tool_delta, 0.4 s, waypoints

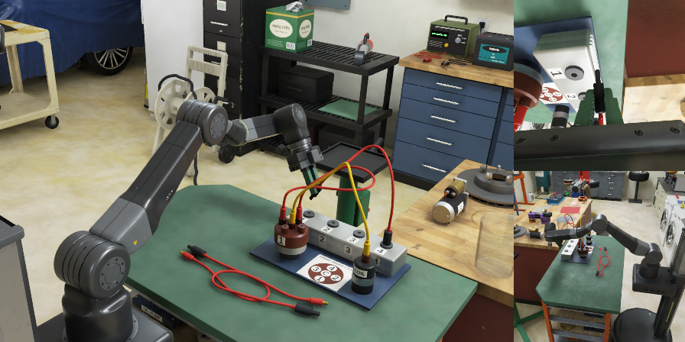R 194 771 1492, 35 86 -37, 66 5 75, 13. Base. Camera 904, 1 43 90, 100 -2 0

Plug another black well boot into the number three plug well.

R459509526499468509487 B500500500
